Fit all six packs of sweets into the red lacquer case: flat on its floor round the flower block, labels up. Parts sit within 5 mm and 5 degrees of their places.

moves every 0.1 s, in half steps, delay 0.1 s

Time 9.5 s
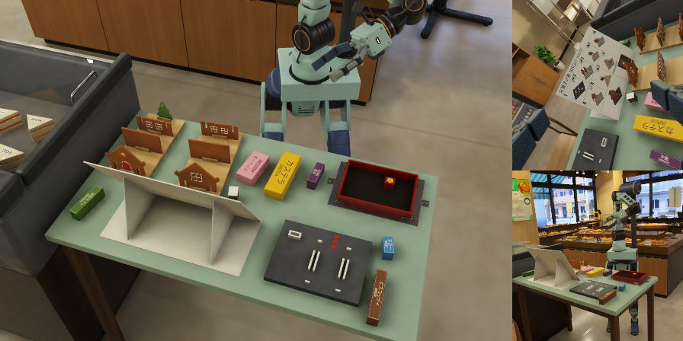C546 R538694525418542462479540589138e544635617

hold
B505498500
B515494500
B525490500
B525490500
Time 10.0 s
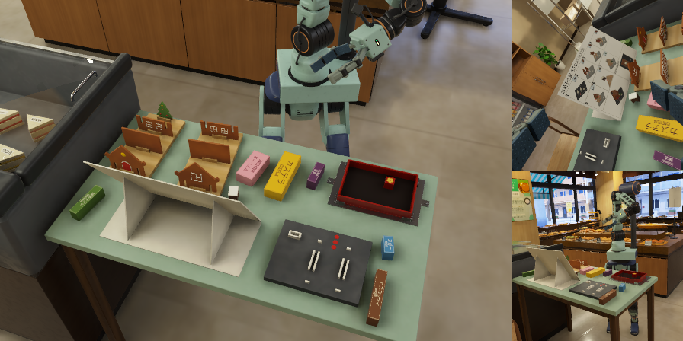C546 R536693521418542461479540589138e543635615

B516494500
hold
hold
hold
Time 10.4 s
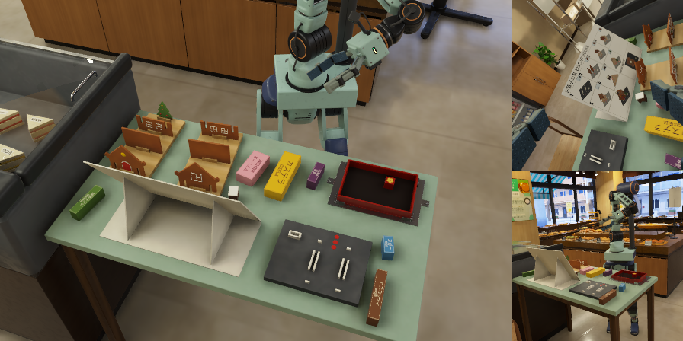C546 R534694515418542462479540589138e541635607

hold
hold
R488514504504504495500
R474532507509510491500
